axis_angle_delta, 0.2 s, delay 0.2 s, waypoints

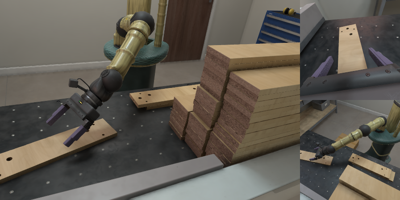R 814 130 921, 72 -39 -57, -46 -89 2, 110. Camera 1278 543 1402, -83 -24 -51, -34 93 10

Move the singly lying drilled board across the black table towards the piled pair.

position: 0.7 -0.3 -0.1; rotation: 0.00 0.17 -0.99 2.5
